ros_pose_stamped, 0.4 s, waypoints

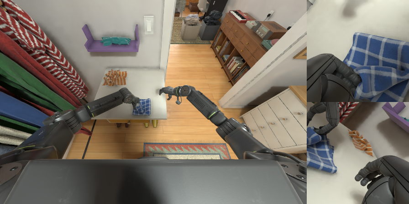R 570 -81 907, 14 22 -97, 52 82 26, 57, tips 13 5 104, 17 74 105, 4 74 105, -10 74 102, -23 76 92. L 506 131 860, -26 11 -96, -88 39 28, 12, tips 13 -24 105, 17 -49 106, 4 -47 106, -10 -51 102, -23 -52 92. Base. Head 0 57. Camera 124 1 1529, 54 0 -84, 0 -100 0
right_pose: {position: {x: 0.5703, y: -0.0810, z: 0.9070}, orientation: {x: 0.276, y: 0.952, z: 0.125, w: 0.037}}
right_gripper: {position: 0.0565}
right_thumb: {thumb_x: 0.0127, thumb_y: 0.0047, thumb_z: 0.1044}
right_index: {index_x: 0.0175, index_y: 0.0736, index_z: 0.1054}
right_middle: {middle_x: 0.0036, middle_y: 0.0739, middle_z: 0.1052}
right_ring: {ring_x: -0.0103, ring_y: 0.0740, ring_z: 0.1024}
right_little: {little_x: -0.0229, little_y: 0.0755, little_z: 0.0915}
left_pose: {position: {x: 0.5063, y: 0.1311, z: 0.8605}, orientation: {x: 0.540, y: -0.830, z: -0.117, w: 0.078}}
left_gripper: {position: 0.0119}
left_thumb: {thumb_x: 0.0130, thumb_y: -0.0236, thumb_z: 0.1048}
left_index: {index_x: 0.0174, index_y: -0.0494, index_z: 0.1058}
left_middle: {middle_x: 0.0035, middle_y: -0.0468, middle_z: 0.1061}
left_ring: {ring_x: -0.0103, ring_y: -0.0505, ring_z: 0.1022}
left_little: {little_x: -0.0233, little_y: -0.0523, little_z: 0.0920}
base: {forward: 0.0000, left: 0.0000, turn_left: 0.000}
head: {pan: 0.001, tilt: 1.000}

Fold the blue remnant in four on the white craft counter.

right_pose: {position: {x: 0.5703, y: -0.0808, z: 0.9070}, orientation: {x: 0.276, y: 0.952, z: 0.125, w: 0.037}}
right_gripper: {position: 0.0556}
right_thumb: {thumb_x: 0.0127, thumb_y: 0.0039, thumb_z: 0.1039}
right_index: {index_x: 0.0173, index_y: 0.0736, index_z: 0.1053}
right_little: {little_x: -0.0228, little_y: 0.0755, little_z: 0.0917}
left_pose: {position: {x: 0.5095, y: 0.1293, z: 0.8587}, orientation: {x: 0.538, y: -0.831, z: -0.117, w: 0.078}}
left_gripper: {position: 0.0000}
left_thumb: {thumb_x: 0.0131, thumb_y: -0.0327, thumb_z: 0.1048}
left_index: {index_x: 0.0175, index_y: -0.0390, index_z: 0.1041}
left_middle: {middle_x: 0.0035, middle_y: -0.0379, middle_z: 0.1052}
left_ring: {ring_x: -0.0103, ring_y: -0.0425, ring_z: 0.1022}
left_little: {little_x: -0.0233, little_y: -0.0426, little_z: 0.0921}
base: {forward: 0.0003, left: -0.0004, turn_left: -0.001}
